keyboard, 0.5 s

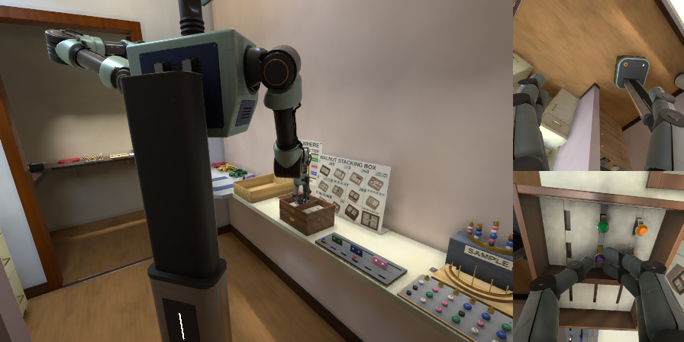R 202 462 1102, 1 100 0, 79 -1 61, 11, tips 0 -15 145, 12 14 147, -12 14 147. L -525 -43 1199, 0 100 0, 95 0 -31, 126, tips 0 75 145, 12 -74 147, -12 -74 147. Base. Camera 569, -1 26 97, 100 5 0

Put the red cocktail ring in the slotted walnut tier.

R> d20 r28 s55 i1 q27
